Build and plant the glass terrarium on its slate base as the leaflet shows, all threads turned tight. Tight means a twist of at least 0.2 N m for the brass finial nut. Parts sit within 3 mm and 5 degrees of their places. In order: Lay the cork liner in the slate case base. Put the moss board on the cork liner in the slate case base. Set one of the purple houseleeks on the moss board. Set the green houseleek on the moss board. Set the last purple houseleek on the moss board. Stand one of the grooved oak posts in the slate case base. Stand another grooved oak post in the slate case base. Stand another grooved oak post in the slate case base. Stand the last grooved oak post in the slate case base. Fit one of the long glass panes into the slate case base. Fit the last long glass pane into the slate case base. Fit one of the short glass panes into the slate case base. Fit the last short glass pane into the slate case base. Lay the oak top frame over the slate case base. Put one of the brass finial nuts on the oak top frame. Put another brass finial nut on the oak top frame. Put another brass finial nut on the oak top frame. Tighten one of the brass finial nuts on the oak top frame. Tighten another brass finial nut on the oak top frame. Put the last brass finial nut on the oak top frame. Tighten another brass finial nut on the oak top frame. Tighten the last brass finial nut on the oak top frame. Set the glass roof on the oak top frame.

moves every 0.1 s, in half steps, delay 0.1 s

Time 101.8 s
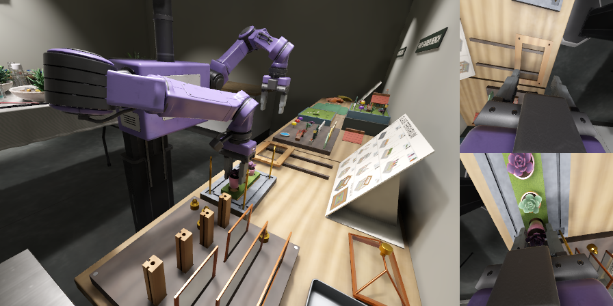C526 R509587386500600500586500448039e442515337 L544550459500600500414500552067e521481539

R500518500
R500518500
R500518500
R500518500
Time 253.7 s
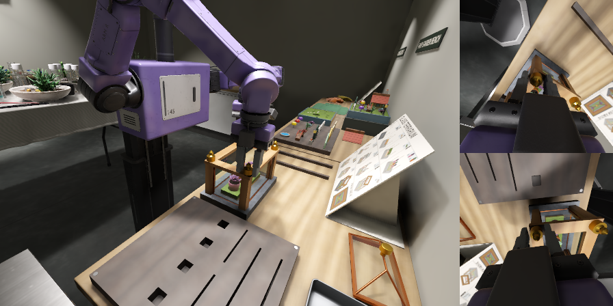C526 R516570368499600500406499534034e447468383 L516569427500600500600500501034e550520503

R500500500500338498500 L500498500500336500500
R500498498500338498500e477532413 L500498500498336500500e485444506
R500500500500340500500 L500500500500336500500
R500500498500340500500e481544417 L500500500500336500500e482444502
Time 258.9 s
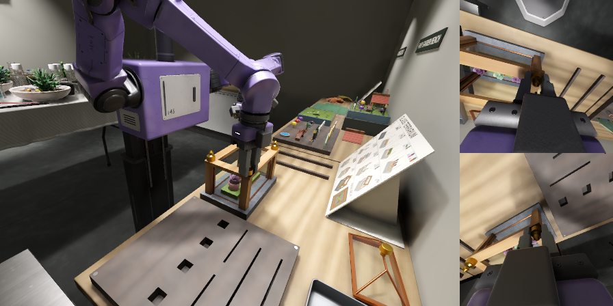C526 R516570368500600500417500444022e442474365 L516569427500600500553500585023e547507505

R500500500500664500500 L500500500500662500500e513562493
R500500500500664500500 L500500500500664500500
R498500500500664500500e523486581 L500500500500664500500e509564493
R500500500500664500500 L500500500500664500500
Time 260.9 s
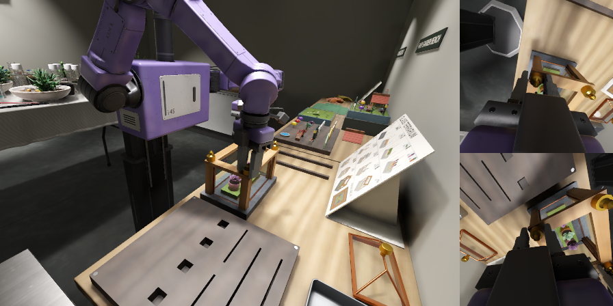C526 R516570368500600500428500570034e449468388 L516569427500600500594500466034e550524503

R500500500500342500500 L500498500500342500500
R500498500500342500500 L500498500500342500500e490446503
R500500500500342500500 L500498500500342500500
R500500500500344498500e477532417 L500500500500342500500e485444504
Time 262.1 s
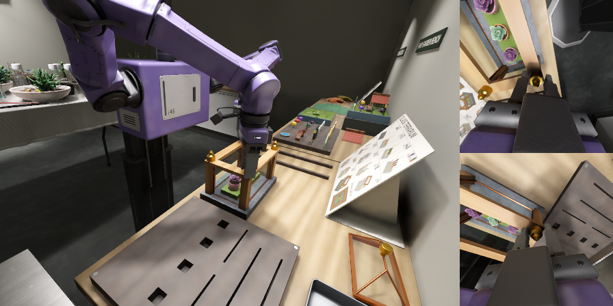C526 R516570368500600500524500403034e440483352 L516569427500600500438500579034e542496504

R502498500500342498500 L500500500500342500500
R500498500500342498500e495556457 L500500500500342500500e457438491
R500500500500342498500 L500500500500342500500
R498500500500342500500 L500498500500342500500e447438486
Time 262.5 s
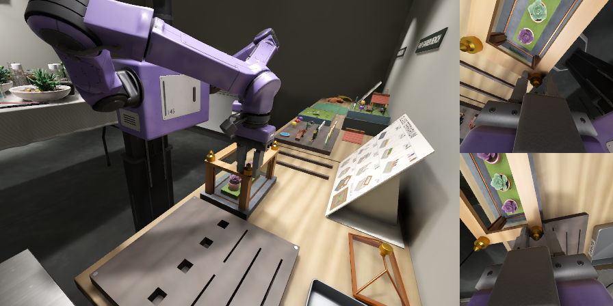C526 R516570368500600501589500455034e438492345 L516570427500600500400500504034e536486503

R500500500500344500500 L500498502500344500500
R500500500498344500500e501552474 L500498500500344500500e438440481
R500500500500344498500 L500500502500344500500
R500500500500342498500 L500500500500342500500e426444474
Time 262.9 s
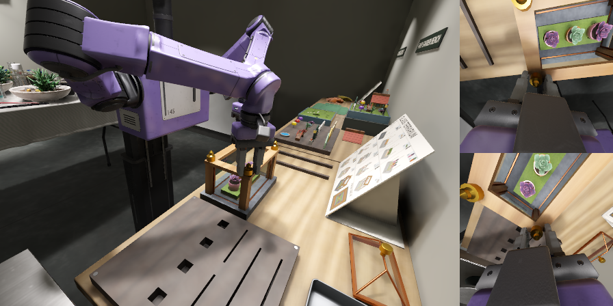C526 R516570368500600500592500538034e438500340 L516569427500600500431500427034e527476501

R500500500500342500500 L500500500500342500500
R500500500500342500500e504548484 L500498500500342500500e417452469
R500500500500346500500 L500498500498346500500
R500500500500366500500 L502498500498366500500
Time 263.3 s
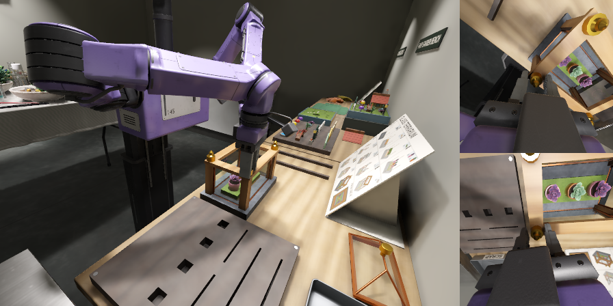C526 R516570368499600500531500595034e438507337 L516569427500600500511500401034e515467496

R500500500500398498466 L502500500500398500466e442478478
R498500500500456500500 L502500500500456500500
R500500498500516500500 L500500500500516500500
R500500500500576500500e498482504 L500500500500578500500e548518519
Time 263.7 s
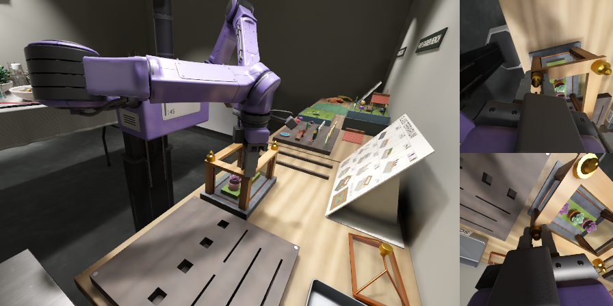C526 R516570368500600500481500598022e439512336 L516569427500600500558500418023e505463492

R500500500500620500500 L498500500500620500500
R500500500500646500500 L498500500500646500500e587540533
R500500500500654500500e497456514 L498500500500654500500
R500500500500656500500 L498500500500658500500
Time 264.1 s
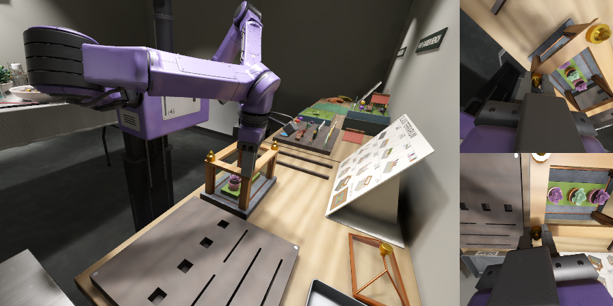C526 R516570368500600500541500591022e438508337 L516569427500600500501500400022e513466496

R500500500500658500500e498456518 L498500500500658500500e583562529
R500500498500658500500 L498500500500660500500
R500500500500658500500 L498500500502660500500e574568522
R500500500500658500500 L500500502502660500500
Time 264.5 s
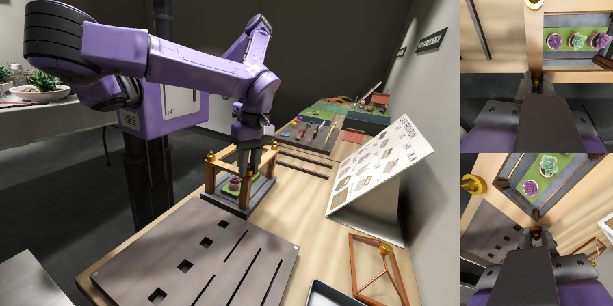C526 R516570368500600500596500529022e438501339 L516569427501600500425500434022e526475500

R500500500500658500500e503450528 L500500502502660500500
R500500500500658500500 L500500502500660500500e555568514
R500500500500658500500 L500500502500658500500
R500500500502658500500 L500500502500658500500e543568509
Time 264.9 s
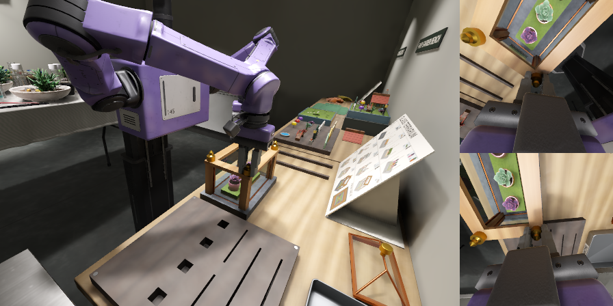C526 R516570368501600500584500447022e438493344 L516569427500600500401500514022e536485503

R500500500502658500500 L500500502502658500500
R500500500500658500500e507448549 L500500502502658500500e536568504
R500500500500658500500 L500500502502658500500
R500500500500658500500 L502498500500658500500
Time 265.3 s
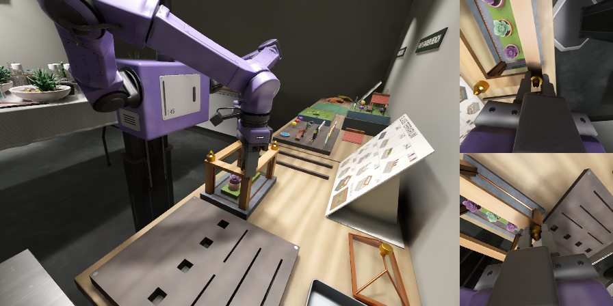C526 R516570368501600500514500401022e439484351 L516569427500600500446500584022e542495504

R500500500500658500500e513450566 L502498500500658500500e526562501
R500500500500658500500 L502498500500658500500
R500500500500658500500 L502498500500658500500e520564498
R500500500500656500500 L502498500500658500500
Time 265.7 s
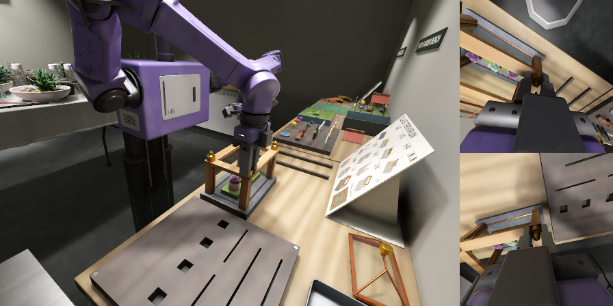C526 R516570368500600500434500425022e441476361 L516569427500600500529500596022e546505505

R500500500500656500500e520468577 L502498500500658500500e517562496
R500500500500658500500 L500498500500660500500
R500500500500660500500 L500500502500662500500
R500500500500662500500 L500500502500662500500e509564491
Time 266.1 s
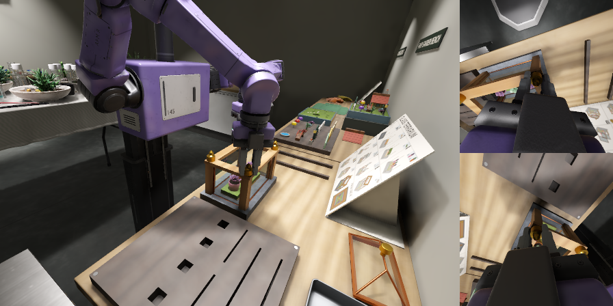C526 R516570368500600500400500499024e444471373 L516569427500600500591500542024e549514504

R500498498500658500500 L500500500500656500500
R500498498500636500500e519492566 L500500500500636500500
R500498498500608500500 L500502500500608500500
R500498500500570500500 L500502500500570500500
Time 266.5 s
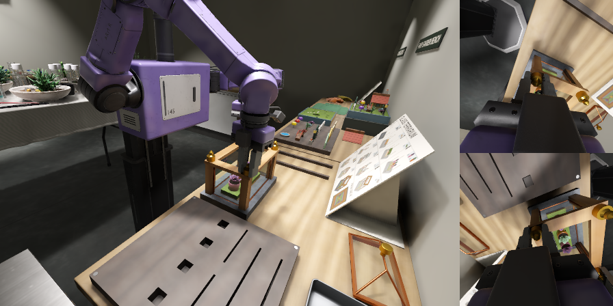C526 R516570368500600500430500572024e448468386 L516569427500600500593500463024e550523503

hold
L500502500500516500500
hold
hold
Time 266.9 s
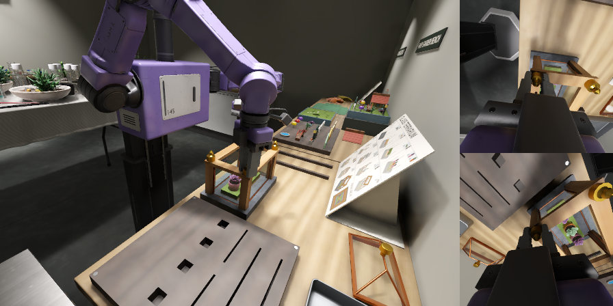C526 R516570368500600500448500585024e449468390 L516569427500600500583500444023e550526503

hold
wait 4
R502498500500524500500
R502498500500546500500
R502498500500566500500
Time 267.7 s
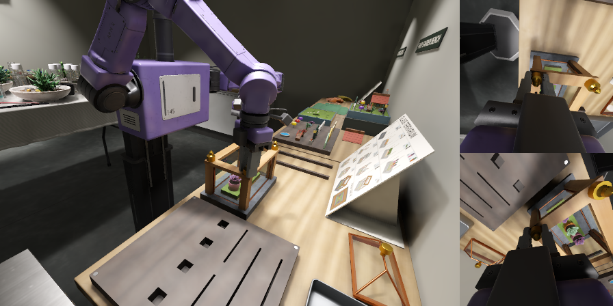C526 R516570368500600500452500588024e449468390 L516569427500600500583500444023e550526503

R500498500500568500500
R500498500500552500500
hold
hold
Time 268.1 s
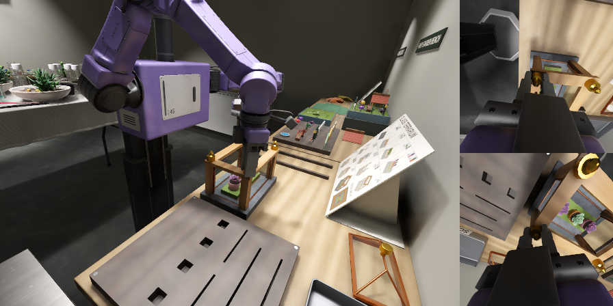C526 R516570368500600500482500598023e451468395 L516569427500600500583500444023e550526503

hold
hold
R500498500500504500511 L500502500500502500511
hold
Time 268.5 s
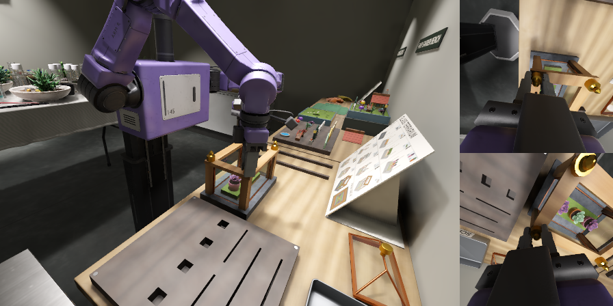C526 R516570368500600500484500599023e451468395 L516569427500600500583500444024e550526503

hold
hold
R500498500 L500496500
R500484500 L500478500
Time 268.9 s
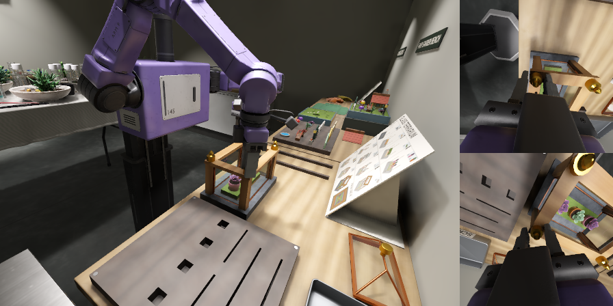C526 R516570368500600500486500599034e451468396 L516569427500600500582500443034e550527503

R500462500500496500500 L502454502
R498424500500474500500e463478492 L512418515
R498398500500450500500e450474481 L527392533
R498406500500430500500e451476469 L553396566
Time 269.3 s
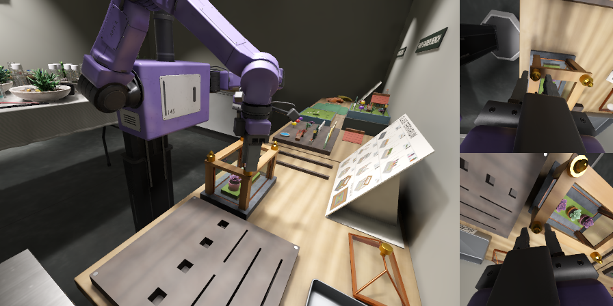C526 R516563368500600500480500598034e449467396 L517562428500600500582500443034e550523503

R498436500500422500500e464486464 L578420595
R500476500500436500500e481496470 L598450619
R502502502500456500500e492502477 L609468628
R502514500500476500500 L603480624
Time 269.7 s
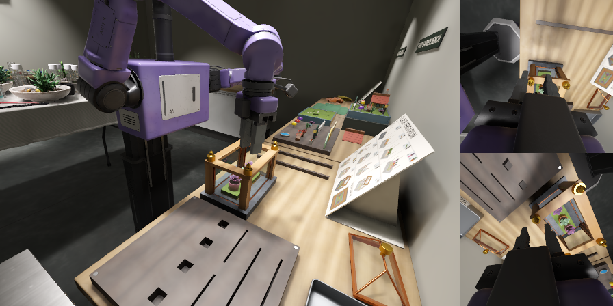C526 R516553368500600500445500583034e442464391 L529549442500600499582500443034e548516518

R500512500500488500500 L591488608
L564502579
L539514548
R500502500 L520520524
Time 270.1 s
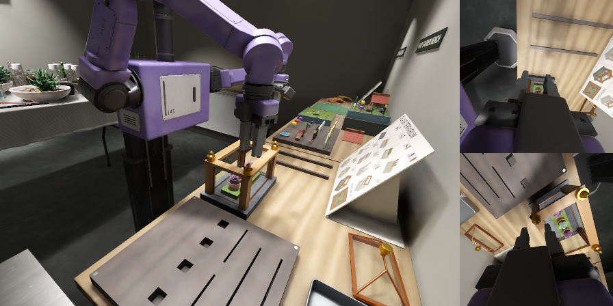C526 R516555368500600500438500579034e442464389 L542547458500600499582500443034e542519537

L509516509
hold
L500504500
hold
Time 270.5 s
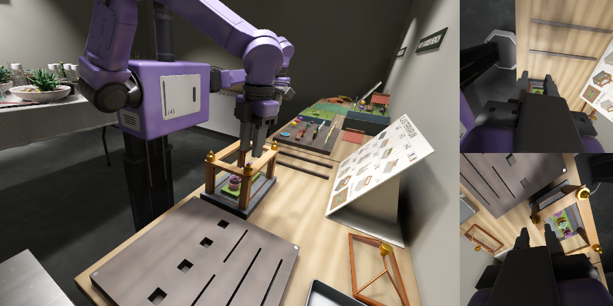C526 R516555368500600500438500579034e442464389 L544550460500600500582500443034e541521540

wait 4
R498500498
hold
hold
R500500500 B504500502
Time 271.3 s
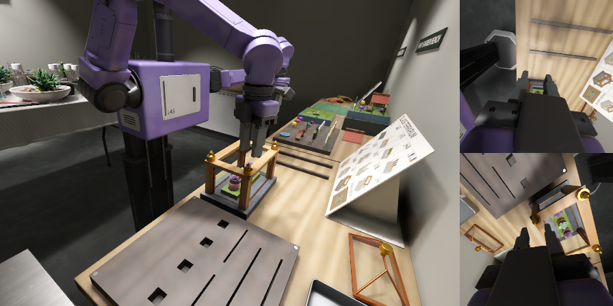C526 R516555368500600500438500579034e442464389 L544550460500600500582500443034e541521540

B515500506
B532500513
B547501520
B556501524
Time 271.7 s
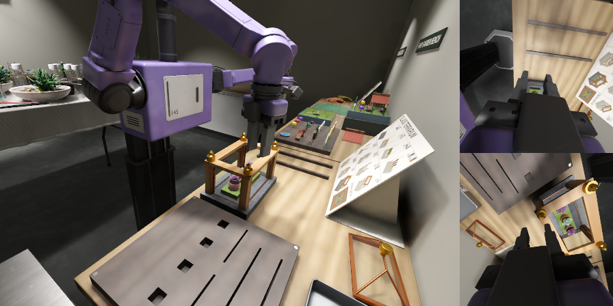C526 R523554367501600500437501577034e448464386 L549549459501600500583499445034e545521538

R510506497 L510506497 B558501524
B553501521
B543501519
R492496503 B527501512
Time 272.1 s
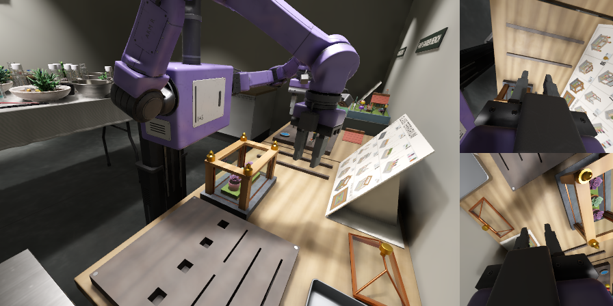C526 R551555361500600500432499573034e473464376 L571550454500600500587501450034e559521534

B511500504
hold
hold
hold
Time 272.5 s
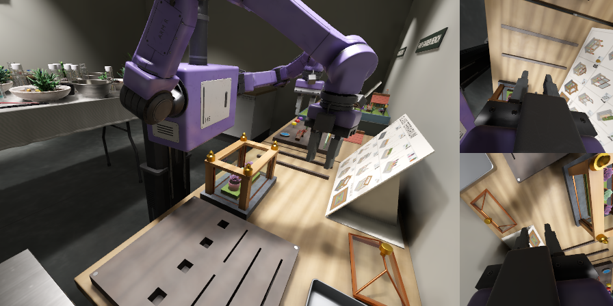C526 R556555360500600500431500572034e481464374 L574550454500600500587500452034e563521533

hold
hold
L502500498
hold
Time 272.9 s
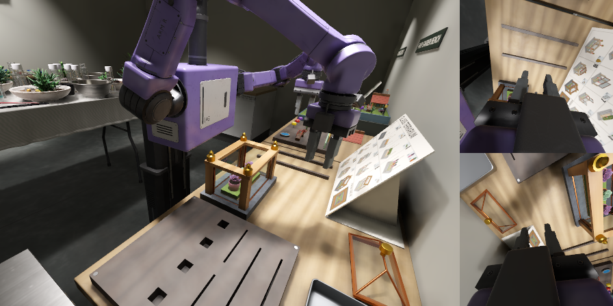C526 R556555360500600500431500572034e480464374 L574550454500600500587500451034e563521533

hold
hold
hold
hold
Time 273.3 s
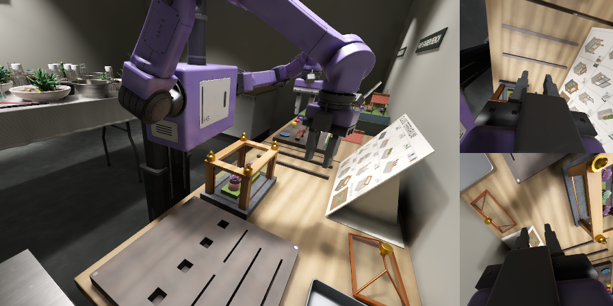C526 R555555360500600500431500572034e480464374 L574550454500600500587500452034e563521533

hold
R498490500500486500500
R500480498500468500504
R509472493500434500500
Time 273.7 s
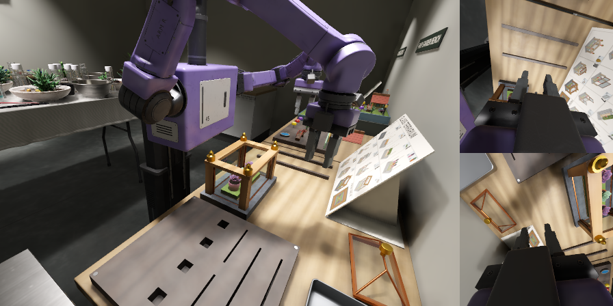C526 R555554360500600500429500570035e480464373 L574550454500600500587500452034e563521533

R516472486500404500500
R529488473500378500500e508524422
R538508462500364500500e524538410
R547528453500358500500e534554405
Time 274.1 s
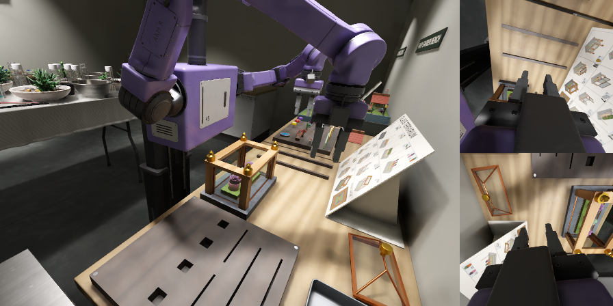C526 R558551358500600500403500526038e479465367 L574550454500600500587500452034e563521533

R554538447500356500500e542564410
R554544445500356498500e543572416
R554544445500358498500e542576424
R554546445500358498500e541580432
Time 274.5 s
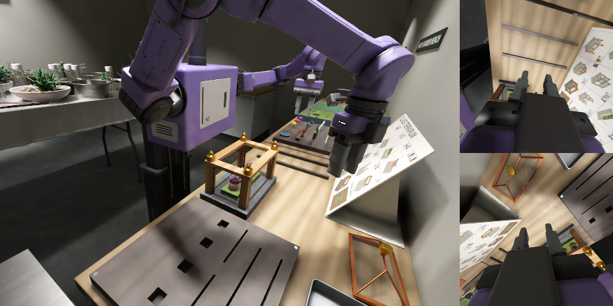C526 R566557350500600500413500450038e485475352 L574550454500600500587500452034e563521533

R554544445498358498500e544582442
R554546445498356498500e544586450
R554544445498356498500e542586460
R556544446498356500500e543590472
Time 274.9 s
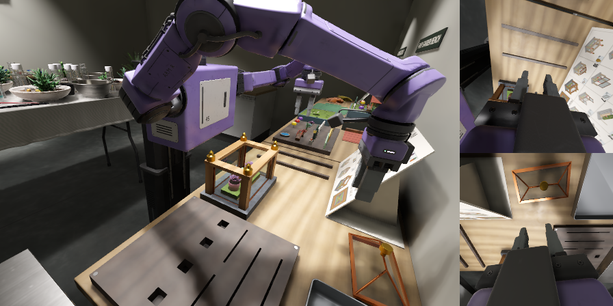C526 R575564341500600500474500404038e492487342 L574550454500600500587500452034e563521533

R554544445500356500500
R554546447500356500500
R550548451500360498500
R540548462500372498500
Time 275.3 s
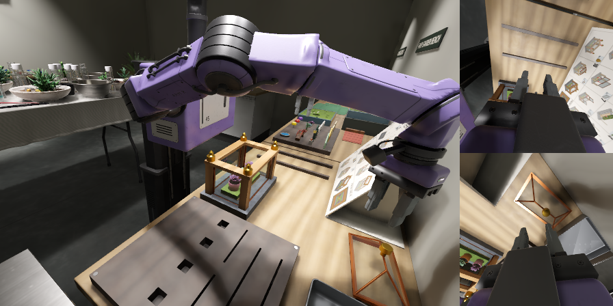C526 R583571333499600500550501413038e500502338 L574550454500600500587500452034e563521533

R527546475498392498500
R515538490498424498500
R506530497498456498500
R502520500
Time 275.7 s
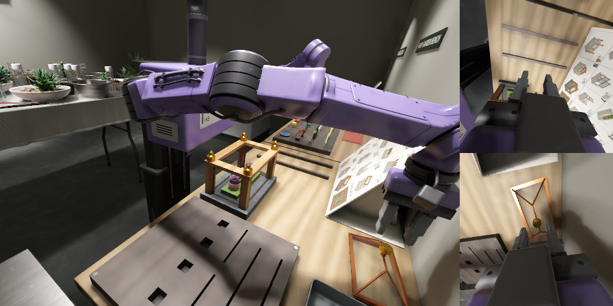C526 R588578328500600500588500453038e505512340 L574550454500600500587500452034e563521533

R502512500
R502506500500498500500
hold
hold
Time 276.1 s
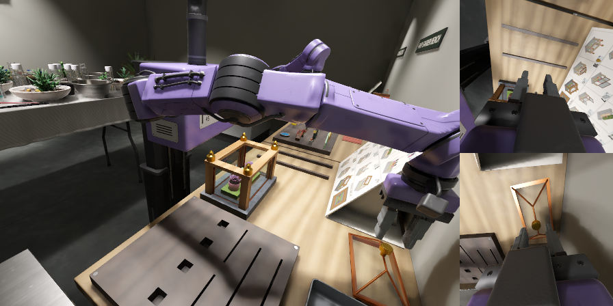C526 R588580328500600500591500458038e505514340 L574550454500600500587500452034e563521533

hold
R498512500
R498526500
R498542500
R500546498
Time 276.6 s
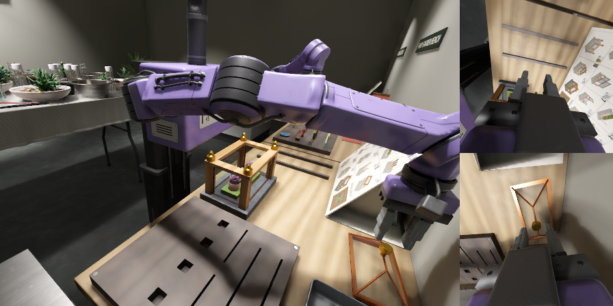C526 R588581328500600500591500458038e505514340 L574550454500600500587500452034e563521533

R500540500e502522496
R500530500e500520496
R500518500
R500510500500500500462
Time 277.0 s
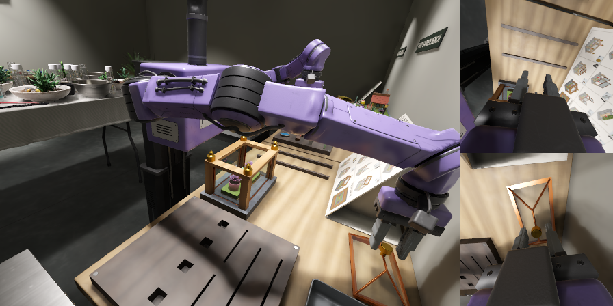C526 R588588328500600500591500458038e506518339 L574550454500600500587500452034e563521533

hold
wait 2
R500498500
R500482500
R500456500
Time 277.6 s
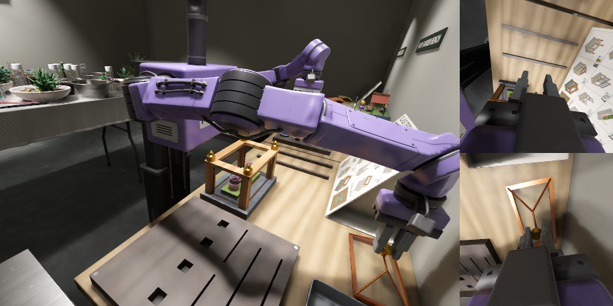C526 R588589328500600500591500458021e506519339 L574550454500600500587500452034e563521533

R498412500
R491374505
R470354517
R442356532e435406469
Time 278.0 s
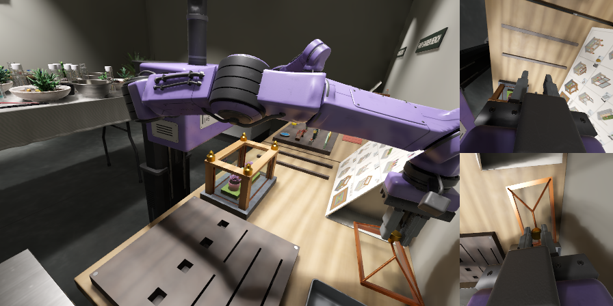C526 R588576328500600500591500458021e505514339 L574550454500600500587500452034e563521533

R408378550e405402452
R383402564e385410445
R365422576e377420449
R360434584
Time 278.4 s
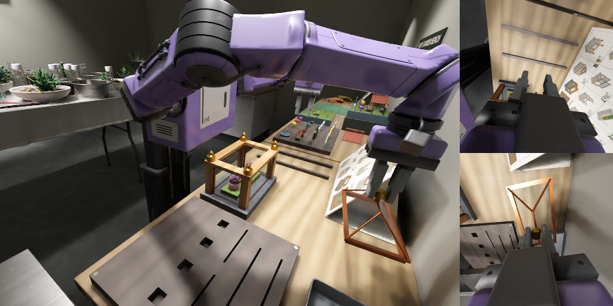C526 R574557336501600499591499458021e493498333 L574550454500600500587500452034e563521533

R361440594
R368446603502502502500
R375448613502504502500e410452498
R382452622502506502500e423456508
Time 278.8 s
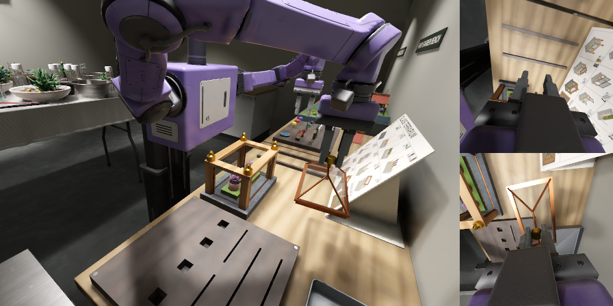C526 R553548350501600500591499458021e474488328 L574550454500600500587500452034e563521533

R388454629500506502500e436456517
R393456633500506502500
R397458636500506500500
R399462636502508502500e464460532
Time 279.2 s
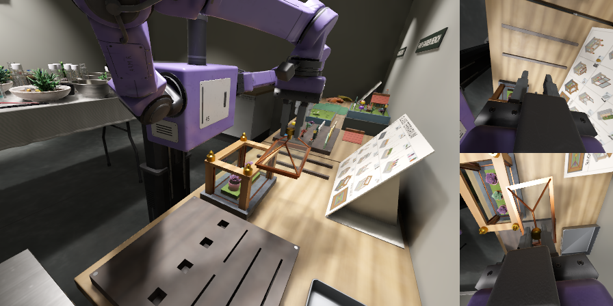C526 R536540370501600500589499455021e463481330 L574550454500600500587500452034e563521533

R399482636502508502500e479470526
R404510628500508502500e498484518
R423548600500508500500e520500504
R446576569
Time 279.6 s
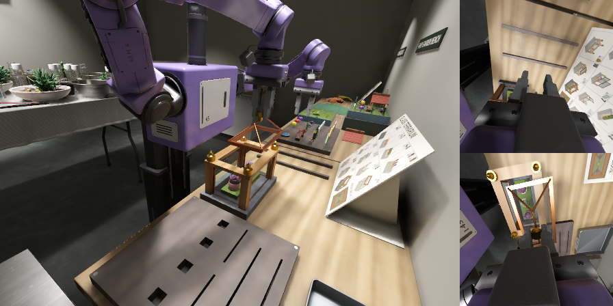C526 R521538391501600499587499451021e458475335 L574550454500600500587500452034e563521533

R472576537502506500500
R486560517
R495536506
R498518502
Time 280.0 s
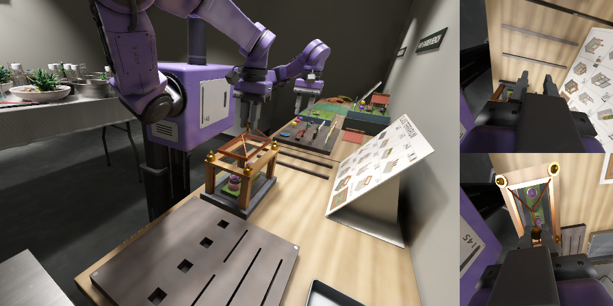C526 R516549397501600500586499448021e463476335 L574550454500600500587500451034e563521533

hold
hold
R500500500
R500500500
hold
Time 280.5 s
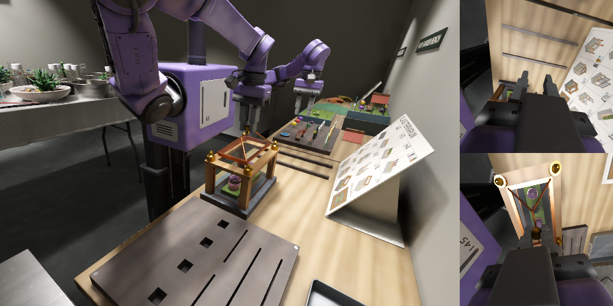C526 R516551398501600500585499448021e463476335 L574550454500600500587500452034e563521533

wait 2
R500510502
R500522504
R500528504
R500524504
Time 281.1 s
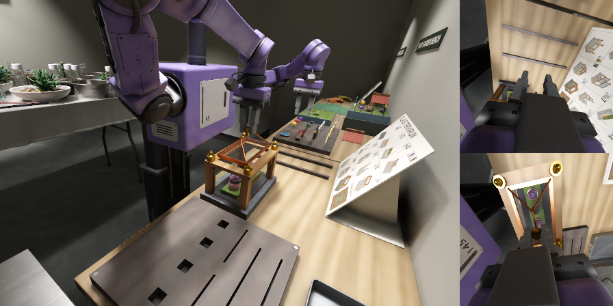C526 R516553398501600500586499448021e464476335 L574550454500600500587500452034e563521533

R500518502
R500514500
R500510500
hold
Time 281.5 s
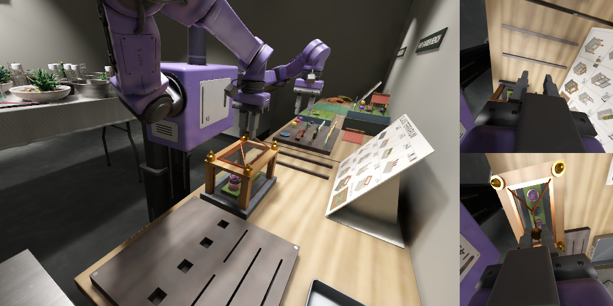C526 R516556398501600500585499448021e466477335 L574550454500600500587500452034e563521533

hold
R498502500500500500500
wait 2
R498504500500500500513
hold
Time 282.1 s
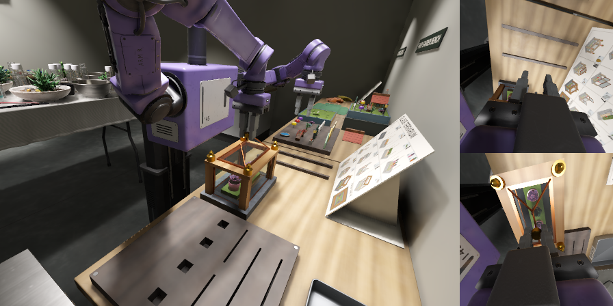C526 R516556398500600500585500448026e466477335 L574550454500600500587500452034e563521533

hold
hold
R500488500
R500468500e490498499
R502440482e469500491
